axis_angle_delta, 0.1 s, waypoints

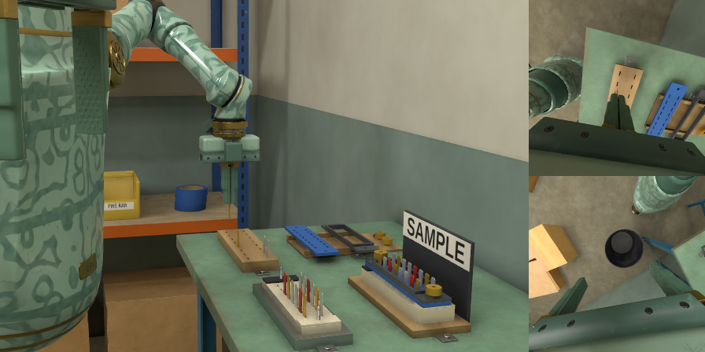R 340 -482 337, 0 0 -100, 0 100 0, 110. L 280 399 100, 0 0 -100, 92 39 0, 0. Base. Camera 528 -878 384, -14 97 -18, 99 14 1

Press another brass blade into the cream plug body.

right position: 0.0 0.0 0.0
left position: 1.8 -3.6 1.3; rotation: 0.98 0.20 0.01 0.3; gripper: 0.0
base: 0.0 0.0 0.0
